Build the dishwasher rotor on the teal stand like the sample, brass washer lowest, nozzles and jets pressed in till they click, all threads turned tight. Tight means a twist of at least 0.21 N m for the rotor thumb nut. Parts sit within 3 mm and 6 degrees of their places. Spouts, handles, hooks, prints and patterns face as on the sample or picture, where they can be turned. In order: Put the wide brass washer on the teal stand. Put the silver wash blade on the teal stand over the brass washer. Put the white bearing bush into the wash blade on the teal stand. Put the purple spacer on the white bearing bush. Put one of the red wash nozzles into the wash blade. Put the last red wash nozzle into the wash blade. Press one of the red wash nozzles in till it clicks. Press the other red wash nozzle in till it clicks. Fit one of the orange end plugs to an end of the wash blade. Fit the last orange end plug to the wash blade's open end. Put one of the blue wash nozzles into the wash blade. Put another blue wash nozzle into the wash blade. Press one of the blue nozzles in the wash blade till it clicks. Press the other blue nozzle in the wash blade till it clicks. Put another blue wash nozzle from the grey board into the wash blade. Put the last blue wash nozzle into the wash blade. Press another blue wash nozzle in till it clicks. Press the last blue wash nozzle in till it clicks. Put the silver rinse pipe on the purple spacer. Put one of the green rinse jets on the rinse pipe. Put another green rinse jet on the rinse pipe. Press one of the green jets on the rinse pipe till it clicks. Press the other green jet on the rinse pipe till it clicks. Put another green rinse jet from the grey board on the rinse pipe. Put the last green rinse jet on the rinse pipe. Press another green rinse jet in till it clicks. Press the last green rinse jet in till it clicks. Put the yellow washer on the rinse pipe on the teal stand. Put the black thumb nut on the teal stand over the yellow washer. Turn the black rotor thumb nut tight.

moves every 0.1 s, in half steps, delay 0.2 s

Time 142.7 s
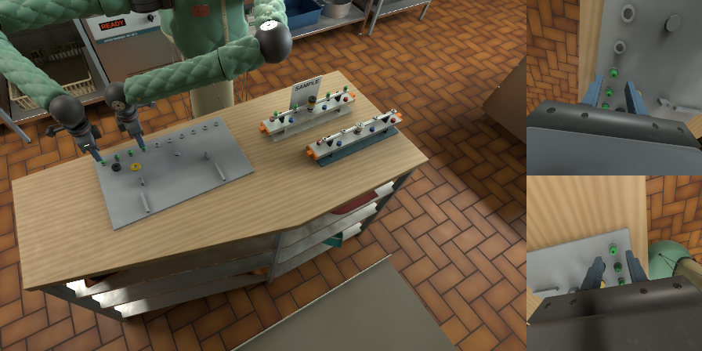C556 R361722412500600500453500588040e269647497 L395722429500600500548500412040e513633459

R506532501 L501532504
R506540501 L501538504
R503536500 L501534504
R501524502 L502522503
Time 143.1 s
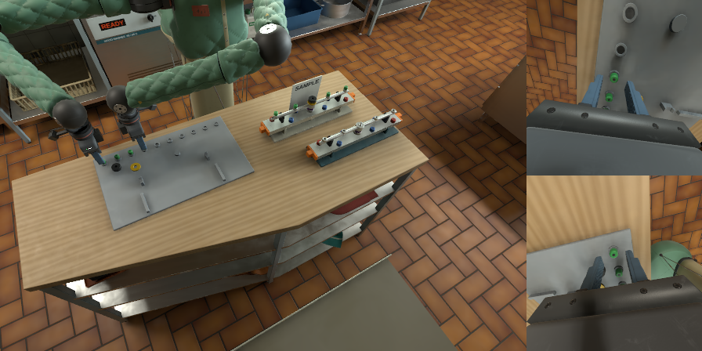C556 R361726412500600500453500588040e269647495 L395727429500600500548500412040e513635459

R501508502 L501510502
R502500503
hold
hold
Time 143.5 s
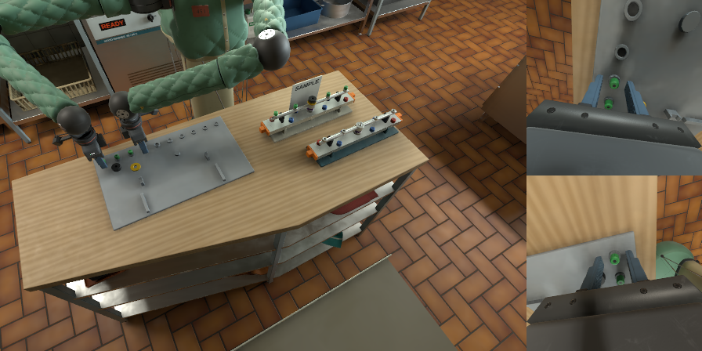C556 R362731411500600500453500588040e270648494 L395731429500600500548500412040e512639459

R501496502500500500460 L502498503500500500460
hold
hold
L501496502
hold
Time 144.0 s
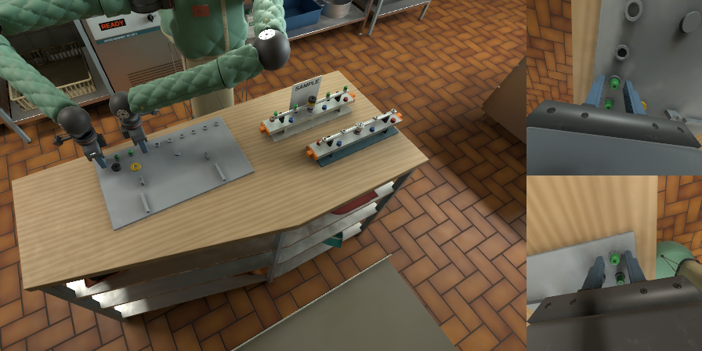C556 R362732411500600500453500588025e270648494 L395732429500600500548500412023e512639459

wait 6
R500498500
hold
hold
R501470502 L501470502e493492500
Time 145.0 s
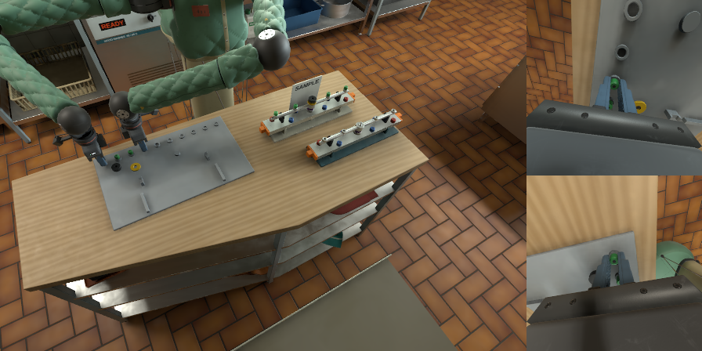C556 R362732411500600500453500588014e270648494 L395732429500600500548500412014e512639459

R504442502 L504442502e498476501
R518422504 L516422505e512464503
R538424507 L534422510e529462506
R571446510e528480447 L568440515e559474509
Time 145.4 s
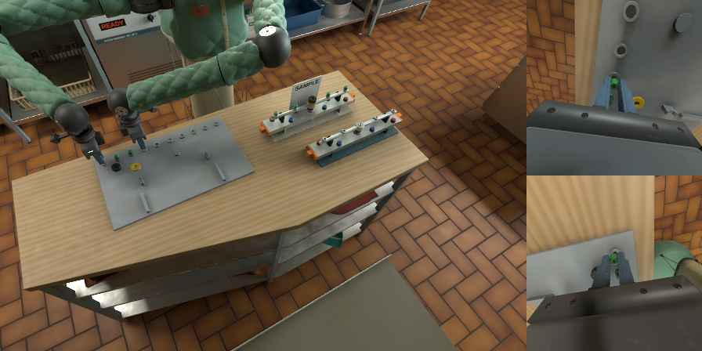C556 R362726411500600500453500588014e270647495 L395726429500600500548500412014e513636459

R599472510 L595460518e584484513
R614484511 L610472519e595488518
R615490512 L611476520e593488522
R611488513 L608476523e590488526
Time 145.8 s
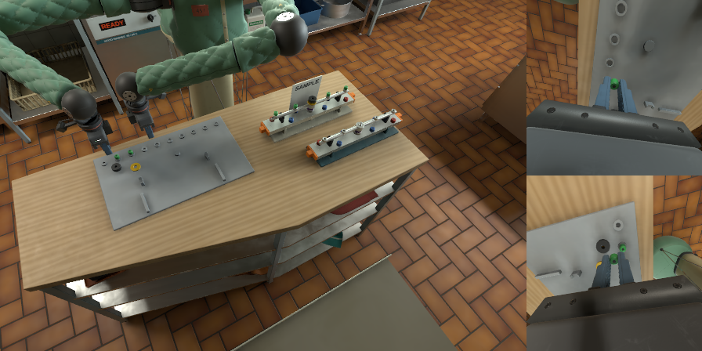C556 R375715412500600500453500588014e275643486 L408714432500600499548499412014e528627462

R609488514 L605476522e591488530
R613488516 L610474522e596488537
R612488515 L610476522e594490540
R613488512 L610476522e592492544
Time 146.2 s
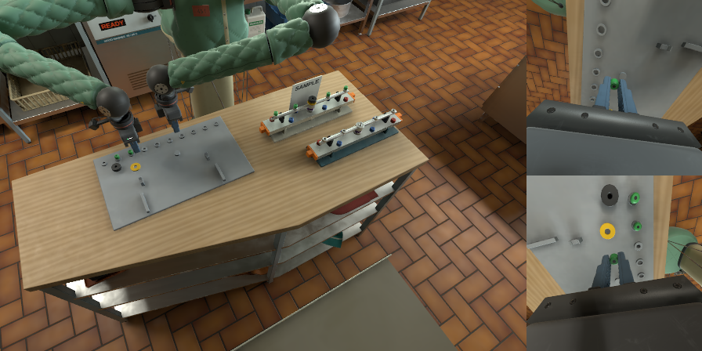C556 R400713414500600500453500588014e287638468 L431709435500600499548500412014e550622468

R615486512 L613474522e594490550
R612486515 L608476523e588492552
R612486515 L608476523e588498557
R613488512 L608474523e586500561
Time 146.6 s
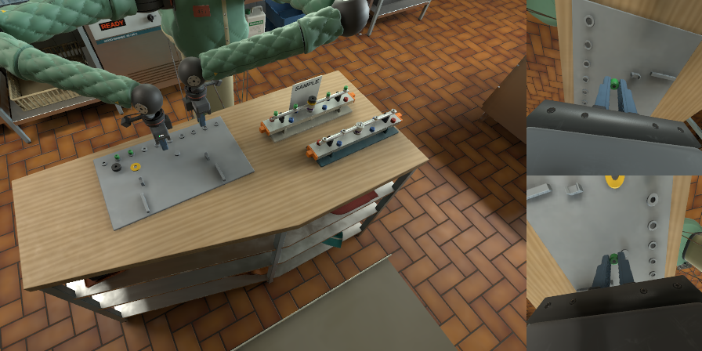C556 R424712416500600500453500588014e305633450 L455704439500600500547500412014e571618479

R615488512 L611474520e587496568
R614488514 L611474520e581500570
R614488514 L610476522e577504572
R612488515 L610476522e575506576
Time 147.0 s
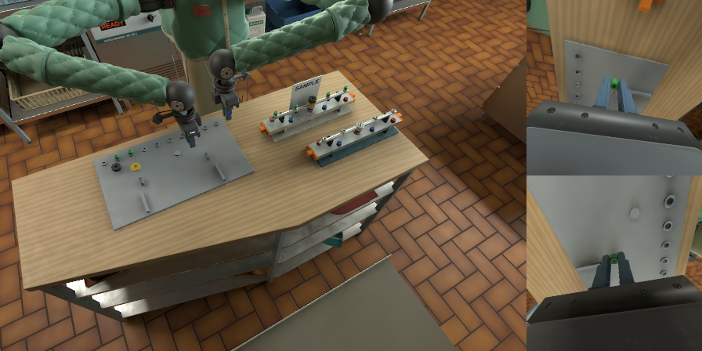C556 R448709419500600500453500588014e326629436 L478699443500600500548500412014e591616493

R611488513 L610474522e571504580
R614486514 L611474520e568506584
R613486512 L608476523e563508583
R611488513 L608476523e560510585
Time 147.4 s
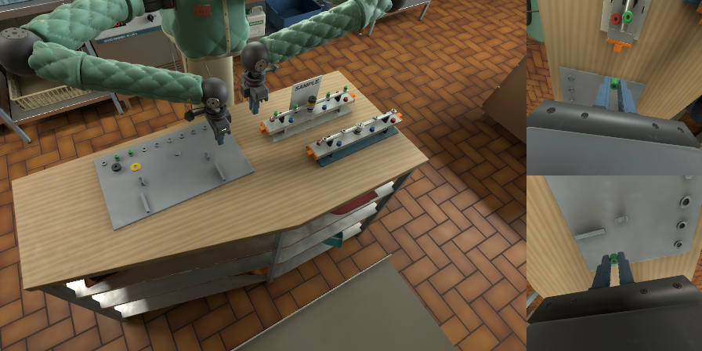C556 R472708421500600500453500588014e349626427 L502695447500600500548500412014e608615511

R611488513 L610474522e556514588
R611488513 L607476521e548516583
R611488513 L606476519e542514581
R608488513 L606480519e538514579
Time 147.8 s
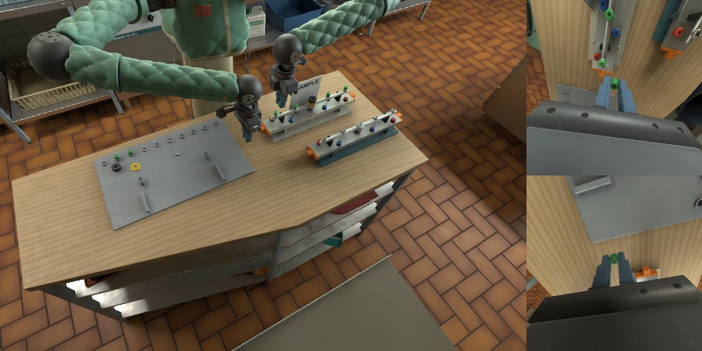C556 R497706423500600500453500588014e373624421 L526690451500600500548500412014e622616531

R608488513 L607484518e534518577
R610488512 L609494520e531524576
R610490512 L609506520e527530572
R611488510 L609512520e525528571
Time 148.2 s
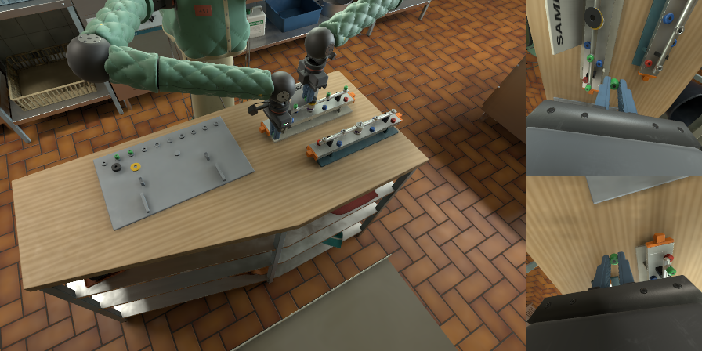C556 R521703425499600500453499588014e397624420 L550686455500600500547500412014e631619551

R607486511 L604514521
R608486513e618514526 L607514521
R603488512e613514529 L606514519
R583490509e594516528 L606514519
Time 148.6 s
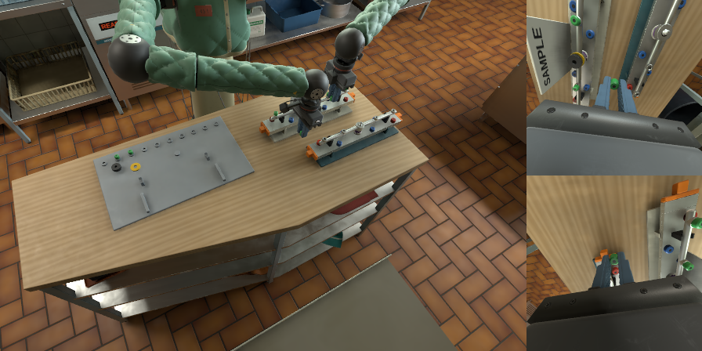C556 R545702427499600500453499588014e420625423 L574689459500600500548500412014e637624568

R559492506e571520523 L604514521
R530494503e545518514 L606514519
Re526510508 L606512519
L606512519
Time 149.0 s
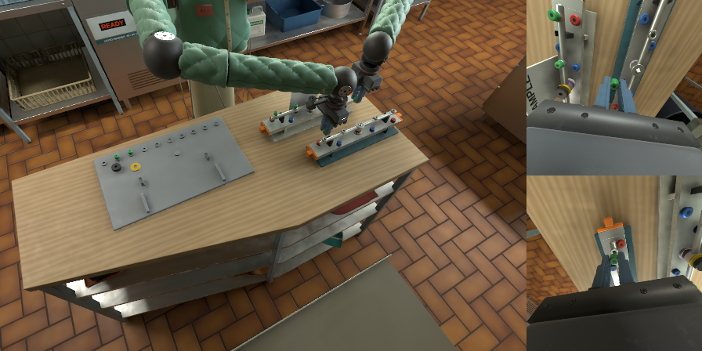C556 R564700429499600500453500588014e438626428 L597693463500600500547500412014e640629582

R496496501 L606512519
L609514520e502516523
L604514521e501508514
L585510518
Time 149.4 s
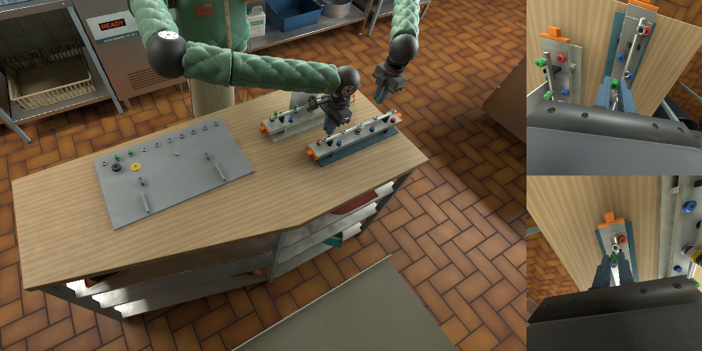C556 R566700429500600500453500588014e439626428 L620696467500600500548500412014e641634592

L558506512
L532500506
hold
L496496501
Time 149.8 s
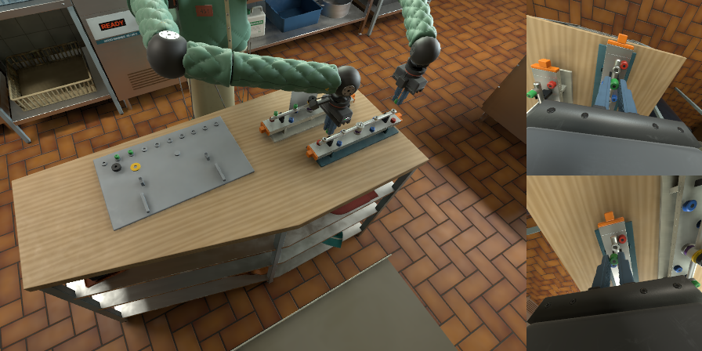C556 R566700429500600500453500588014e439626428 L640700470500600500548500412014e641636597

hold
hold
hold
L496496501
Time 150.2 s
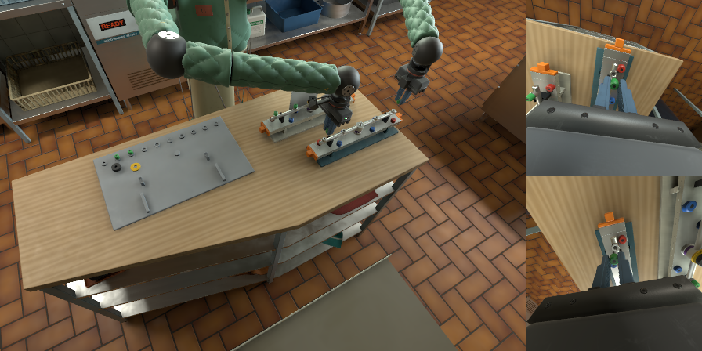C556 R566700429500600500453500588014e439626428 L641700470500600500548500412014e641636597

R494498502 L493496500
hold
hold
hold
R498496501
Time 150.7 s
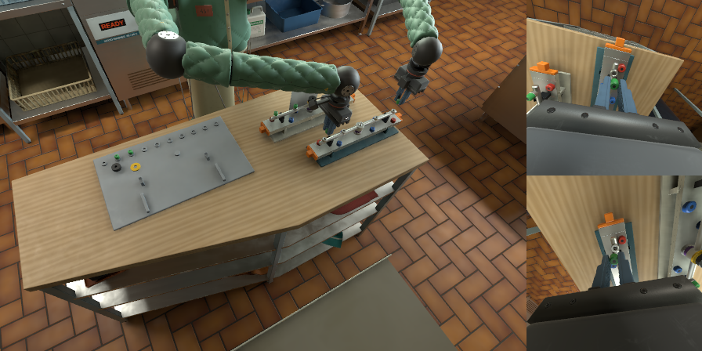C556 R565700429500600500453500588014e439626428 L640700470500600500548500412014e641636597

R497504502 L497504502
R495522504 L497522502
R496534505 L498534501
R498532504 L498532501
R498524501 L497524500500500500500
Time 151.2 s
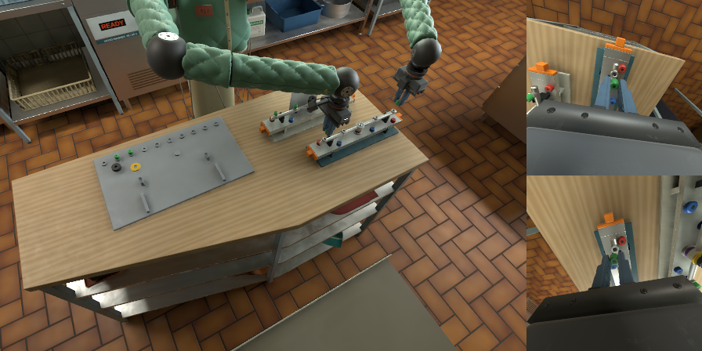C556 R565702429500600500453500588014e439627428 L640702470500600500548500412014e641637597

R496518501 L497516502
R497510502 L497508502
L497502502
hold
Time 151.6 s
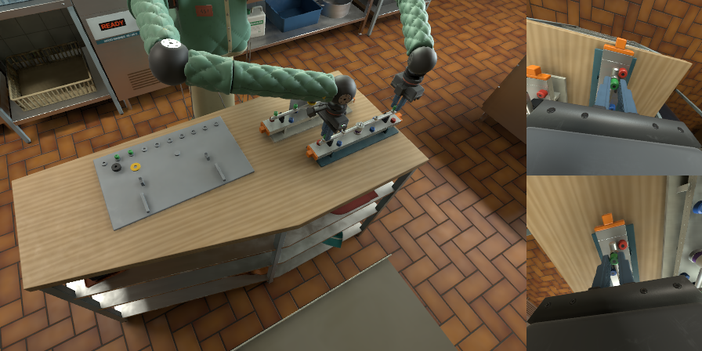C556 R565709429500600500453500588014e439631428 L640709470500600500548500412014e641638597

R498498501
hold
hold
hold
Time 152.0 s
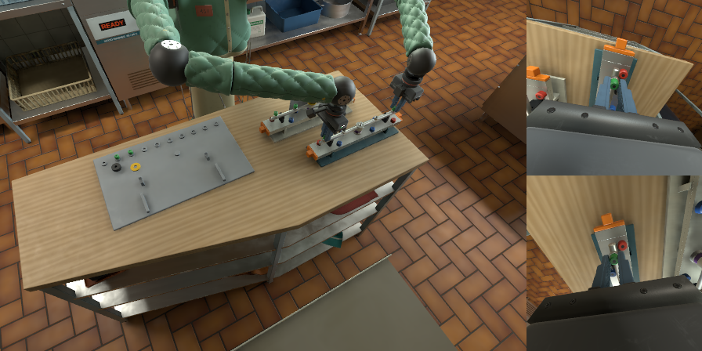C556 R565710430500600500453500588014e440631428 L640710470500600500548500412014e641638597

R496496501500500500510 L497496502500500500510
R496496501500500500509 L497496502500500500509
hold
R498496501
R498490501 L497488500
R497474502 L497474500
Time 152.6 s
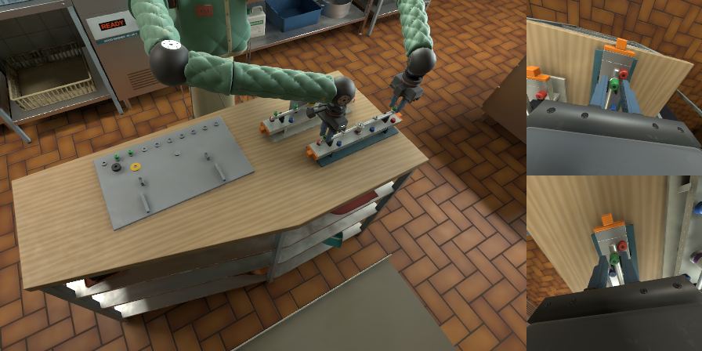C556 R565710430500600500453500588023e439631428 L640710470500600500548500412023e641638597

R497470502e515492507 L496470501e500488483
R497480502 L496478501
hold
L498498501
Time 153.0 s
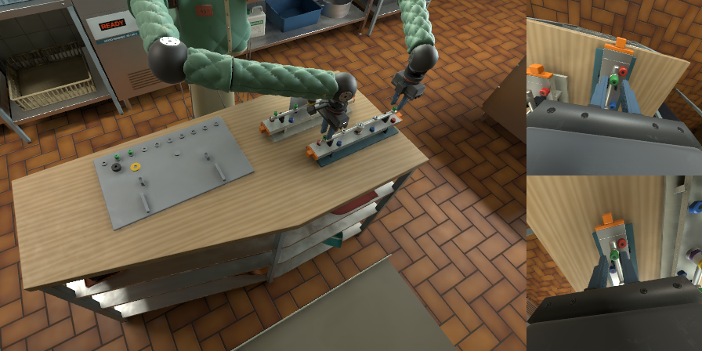C556 R565706430500600500453500588023e439629428 L640706470500600500548500412023e641637597

R497498500500500500477 L498498501500500500477
R497496500
hold
hold
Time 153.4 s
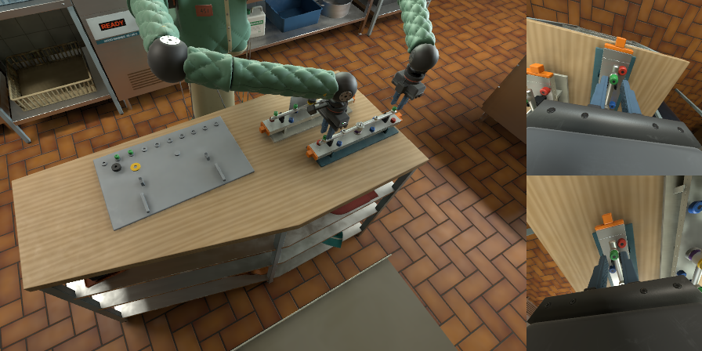C556 R565706430500600500453500588021e439629428 L640706470500600500548500412017e641637597

R497498502 L497496502
R497508502 L497506502
R498518501 L497518502
R498524501 L498524501
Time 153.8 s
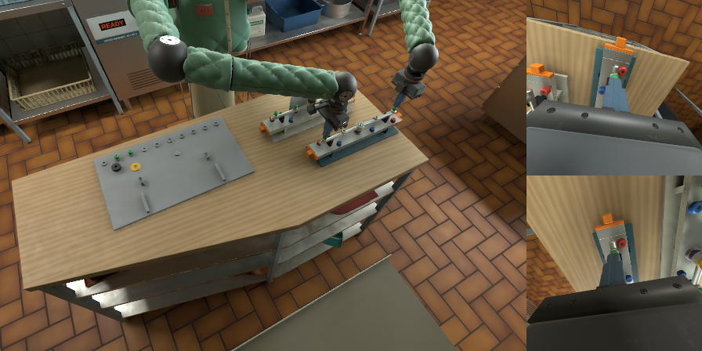C556 R565706430500600500453500588000e439629428 L640706470500600500548500412000e641637597

R498528501 L498526501
R498528501 L498528501
hold
hold
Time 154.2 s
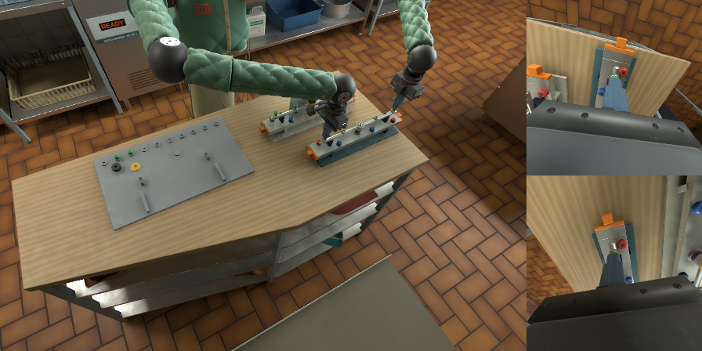C556 R565707430500600499453501588000e440630428 L640707470500600499548499412000e641637596

R497502500 L498502501
R490478500501500502530e498492501 L498476501
R459466498500498500500e469480491 L497452500
R420460499500496500500e436480480 L494436505
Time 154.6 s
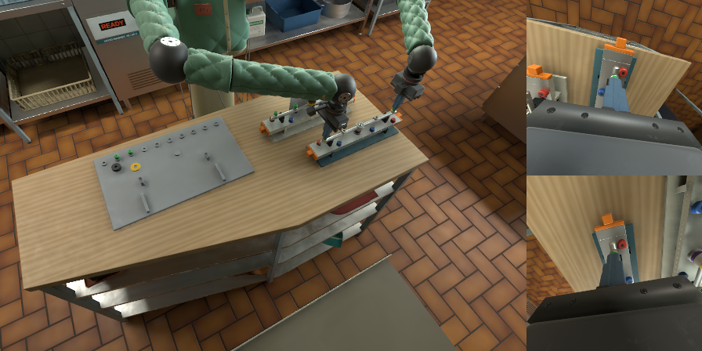C556 R565707429500600500453500588000e440631428 L640707470500600500548500412000e641637596

R391474500499494498500e417492474 L489450508
R383496499500494500500e414502476
R386510494501494502500e416510480
R393514492501494502500e414508484
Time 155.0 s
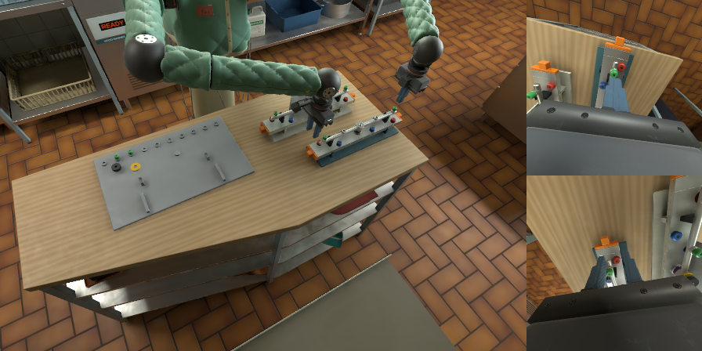C556 R548702429500600499450501587030e425626424 L640698470500600500548500412000e641636597

R393512492500494500500e408510486
R388510492500494500500e403512489
R386508494501494502500e406508494
R385508495501494502500e407508498
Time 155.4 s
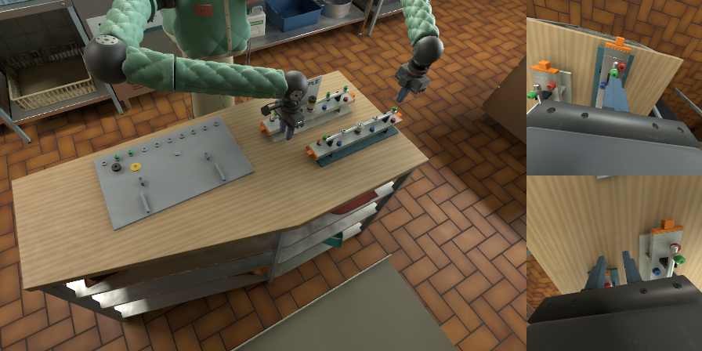C556 R525705427500600499446501584030e403625420 L640699470500600500548500412000e641636597

R388508492500494500500e405510502
R388510492500494500500e403514506
R388510492501494502500e405516509
R386512494501496502500e406516514
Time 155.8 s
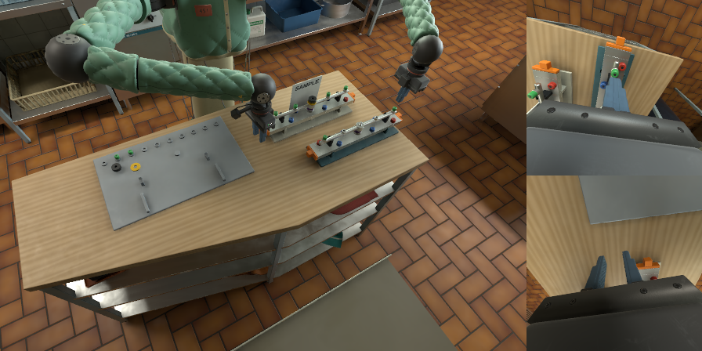C556 R501707425500600499442501582030e380625420 L640698470500600500548500412000e641636597

R389510494500496500500e403514519
R389508494500494500500e406512524
R389510494501494502500e408514527
R388510492501494502500e405514532
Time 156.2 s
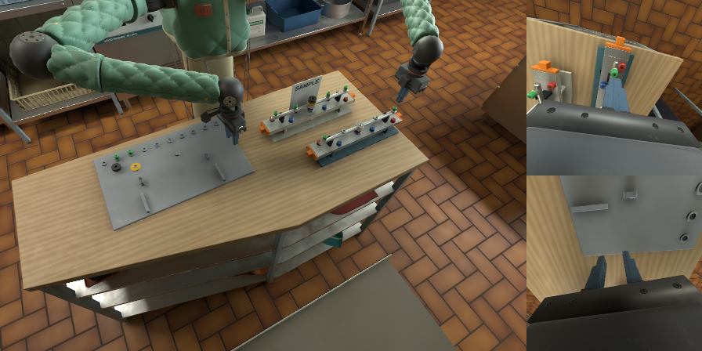C556 R478710424500600500439501580030e356627424 L640699470500600500548500412000e641636597

R388510492500494500500e404516538
R386510494500494500500e403516543
R386510494500494500500e407518548
R387508491500494500500e412518552
